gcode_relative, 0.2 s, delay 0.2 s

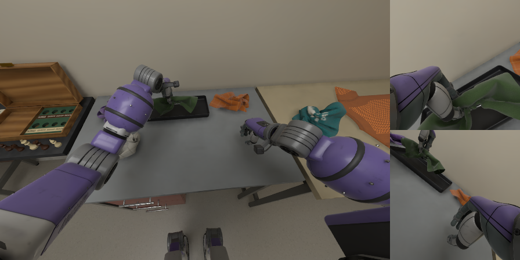R 400 -235 893, 9 1 -100, 99 10 9, 20, tips 15 29 124, 21 65 125, 4 65 125, -13 65 122. L 644 71 914, 9 -11 -99, -100 1 -9, 11, tips 15 -21 125, 21 -47 125, 3 -46 126, -12 -47 122. Base. Head -5 55. Camera 142 -7 1341, 57 -5 -82, -9 -100 0

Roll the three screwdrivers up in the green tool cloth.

T1 G91 G1 X0.0 Y0.0 Z0.0 A0.0 B0.0 C0.0 S20.6
T2 G91 G1 X0.0 Y0.0 Z0.0 A0.0 B0.0 C0.0 S0.0
M100 (base) 9.5 0.6 0.0
